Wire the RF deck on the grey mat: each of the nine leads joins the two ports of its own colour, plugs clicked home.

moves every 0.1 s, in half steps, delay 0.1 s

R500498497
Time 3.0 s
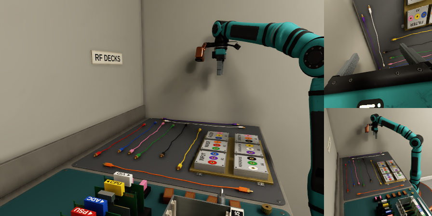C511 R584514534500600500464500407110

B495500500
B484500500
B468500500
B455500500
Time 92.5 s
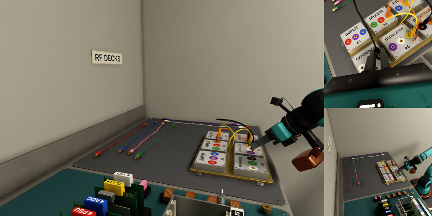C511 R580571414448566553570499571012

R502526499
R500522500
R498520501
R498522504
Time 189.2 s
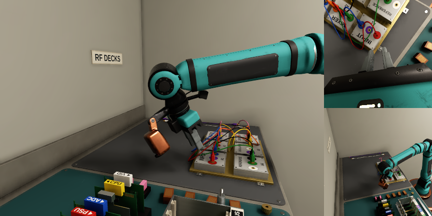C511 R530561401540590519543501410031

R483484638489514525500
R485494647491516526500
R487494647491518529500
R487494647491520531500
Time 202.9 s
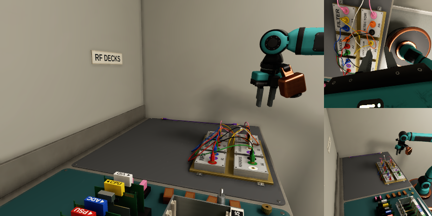C511 R602541445502599516600499497032

R506498543484566504500
R508498541484564504500
R506498543487564507500
R506498543489564508500
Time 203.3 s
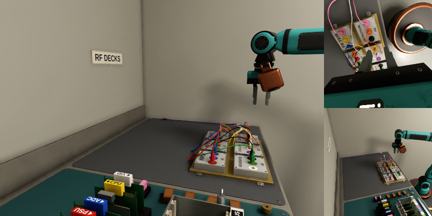C511 R603541453503600504590499456032

R506498543488566511500
R506498543488566511500
R506498543489564513500
R505498541492564513500
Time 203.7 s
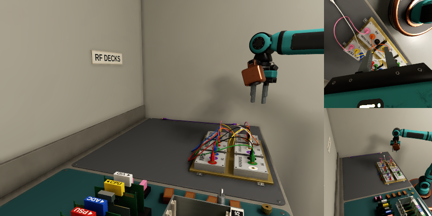C511 R604541462495600495559499419032

R505498541493564515500
R505498541494564516500
R506498543497564517500
R506498543499564516500
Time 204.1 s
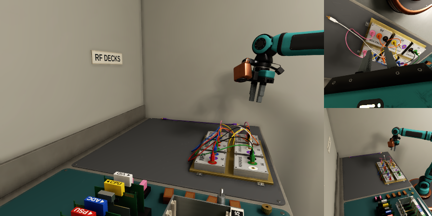C511 R604541469485599495526499403032

R506498543500564517500
R504498544503564518500
R506498543504566516500
R505496541506566515500
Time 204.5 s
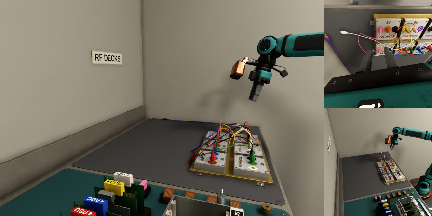C511 R605541478474596504484499401032

R505496541509566516500
R506496543509564516500
R506498543511564515500
R504498544512564513500
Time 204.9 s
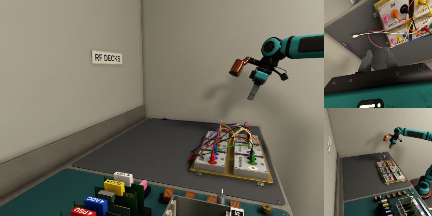C511 R606541486469593520444499417032

R504496544515564511500
R506496543517564510500
R506496543516564508500
R506498543517566507500
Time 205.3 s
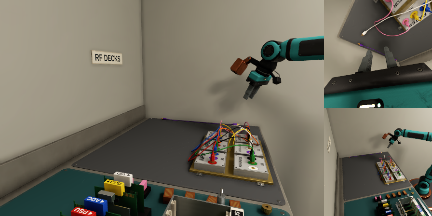C511 R607541495475588540415500448032

R506498543518566504500
R508502541520566503500
R506510540518564502500
R505522538517564500500
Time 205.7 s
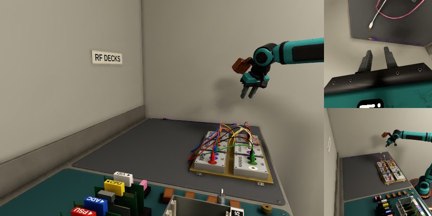C511 R608541503493583556401500488032

R506540535518566497500
R506558533518566497500
R507570530518566494500
R507578527517566493500
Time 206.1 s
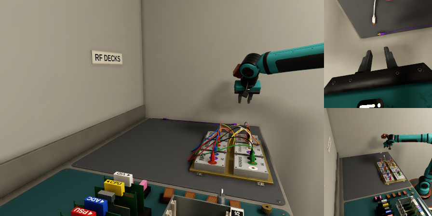C511 R609550510519576562404500529032

R507584527516566491500
R507586527513564491500
R506580523510554490500
R506568515507540493500
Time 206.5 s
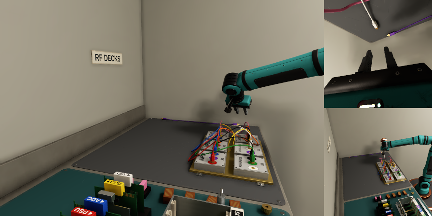C511 R610566515548568555424500566032

R505540506504522495500
R503516500
hold
R500498497500500500500
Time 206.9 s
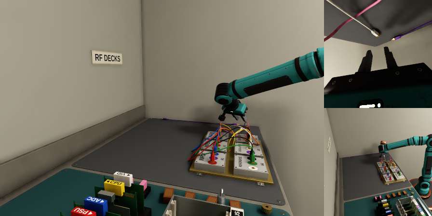C511 R610573517557565549434501575032

hold
hold
R507546503503500500500
R512588506504502499500
R512586506
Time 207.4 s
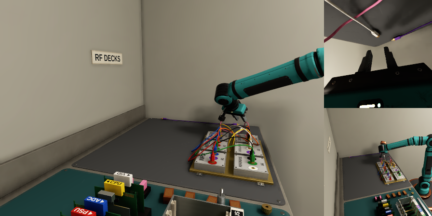C511 R610575517557565550434500575032

R507546503500500500468
hold
R500500497500500500500
hold
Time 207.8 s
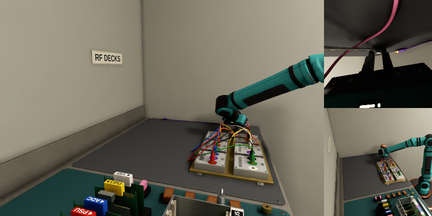C511 R612587518558565550435500576013

hold
hold
R501466494498492501500
R499432488498480504500
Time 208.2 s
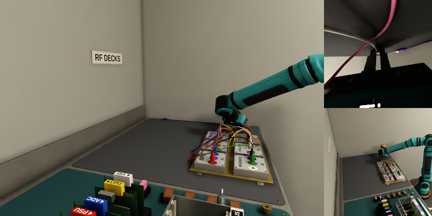C511 R612587518558564550435500576012

R495398472493464507500
R491384457491448509500
R488382449489436508500
R486390446487432509500
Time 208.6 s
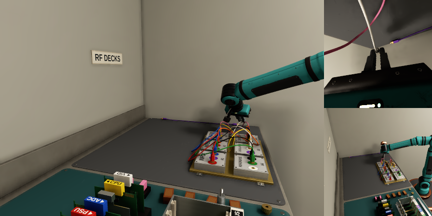C511 R611572514545568557421501561012

R485402444486432508500
R484412443485432506500
R484432440484430504500
R483452438482430503500
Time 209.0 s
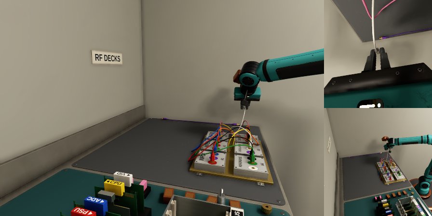C511 R608553504515575564402501522012

R482474437484430502500
R483488436484432499500
R482496434483432497500
R482500434484432494500
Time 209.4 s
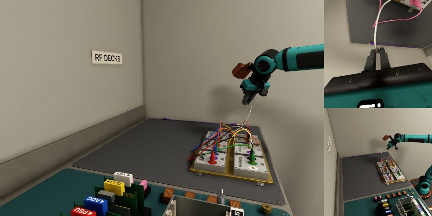C511 R604547493488582556403501477012

R483500436483430493500
R485500434484430492500
R485500434486430491500
R484500433487432489500
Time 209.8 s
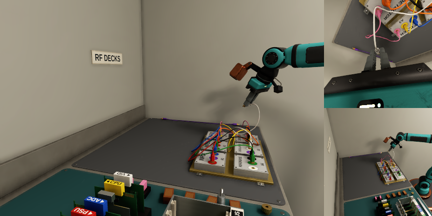C511 R601547481471588538422501438012

R484500433488432487500
R485500434489432485500
R485500434491430484500
R485500434493430483500
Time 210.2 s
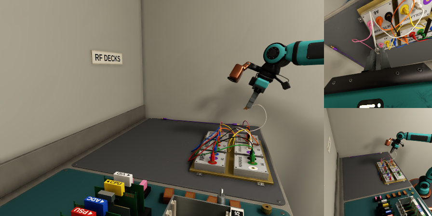C511 R598547469466592518456501410012

R485500434494430482500
R485500434497432482500
R485500434497432482500
R485500434500432483500
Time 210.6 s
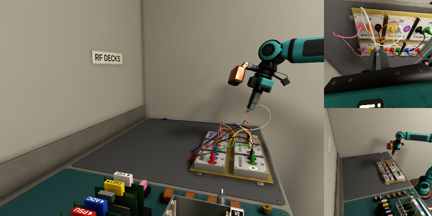C511 R594547457472596502500502400012

R486500436503432483500
R486500436506432484500
R486500436506432484500
R485500434507432485500
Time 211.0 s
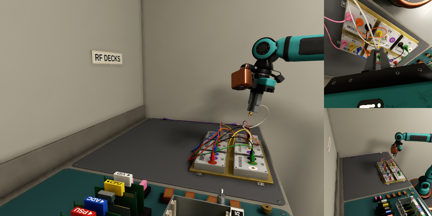C511 R592547445484599494543502410012

R486500436509432486500
R486498436511432487500
R486498436512432489500
R486498436513432491500
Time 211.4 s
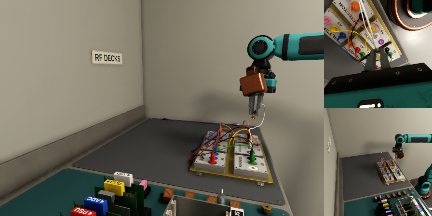C511 R588547432497600497581501442012

R486498436515432494500
R486498436515432497500
R486498436515432497500
R484498437516432498500
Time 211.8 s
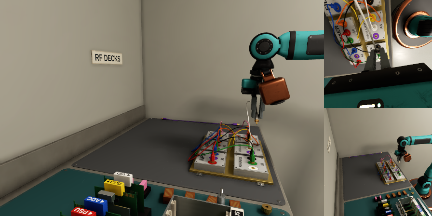C511 R585547421501600505597501477012

R484498437516432501500
R484498437515434504500
R486500436515434504500
R485506434513432505500
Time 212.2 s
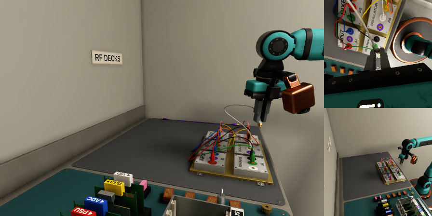C511 R582547409496599516598500521012

R483518428513432508500
R482532427511434509500
R483542428510442510500
R486544439509454509500
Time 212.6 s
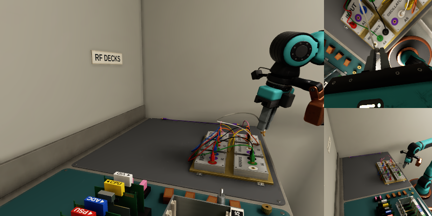C511 R578551397484597521579500561012

R492530461504472505500
hold
hold
hold
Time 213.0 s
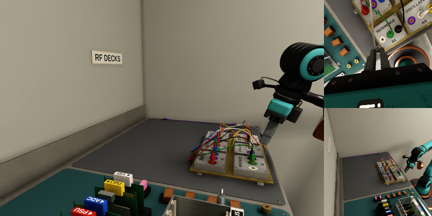C511 R576557389476595520564500577012

hold
hold
hold
hold
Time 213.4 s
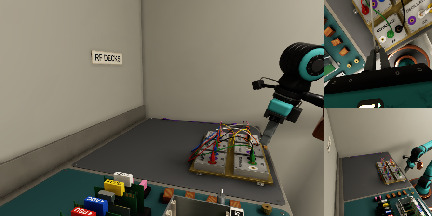C511 R576557389477595520564500577012

R499502516513500515500
R496504532525500529500
R497510547536500543500
R496520550537500545500
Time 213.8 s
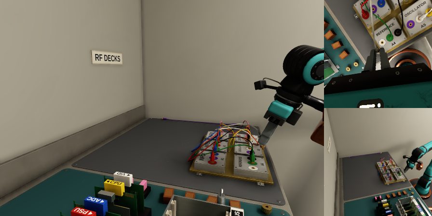C511 R576558391470591527564499577012

R497550534526498533500
R498576514514498517500
R500576503
R500558500
